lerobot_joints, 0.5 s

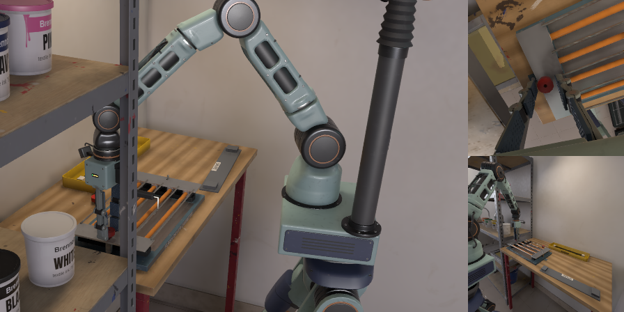R joints -11 33 8 102 -6 46 40, 500 147 68, -1 0 -100, -31 -95 1, 38. Torso joints 386. Base. Camera 124 1335 795, 7 -92 -39, -99 -11 7
{"j1.pos": -11.2, "j2.pos": 32.5, "j3.pos": 8.1, "j4.pos": 102.5, "j5.pos": -6.2, "j6.pos": 45.8, "j7.pos": 40.2, "grip.pos": 27, "t1.pos": 386.4, "forward.pos": 0.0, "left.pos": 0.0, "turn_left.pos": 0.0}

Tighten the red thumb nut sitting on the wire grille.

{"j1.pos": 0.3, "j2.pos": 34.0, "j3.pos": 22.8, "j4.pos": 102.8, "j5.pos": -17.2, "j6.pos": 46.7, "j7.pos": -14.7, "grip.pos": 28, "t1.pos": 386.4, "forward.pos": 0.0, "left.pos": 0.0, "turn_left.pos": 0.0}
